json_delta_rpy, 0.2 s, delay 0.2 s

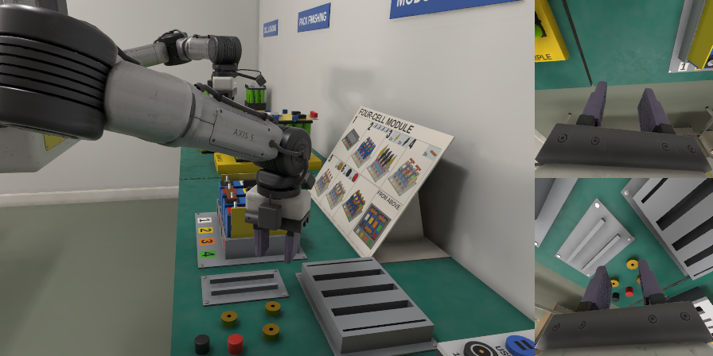R 518 -341 848, -1 1 -100, 87 -50 -1, 40. L 460 199 989, 0 0 -100, -20 -98 0, 46. Base. Camera 413 -902 1164, 15 94 -32, 99 -15 2

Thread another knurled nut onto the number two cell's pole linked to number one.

{"right": {"position": {"x": -3.2, "y": -11.1, "z": -18.6}, "rotation": {"roll": 0.1, "pitch": 0.0, "yaw": 6.8}}}
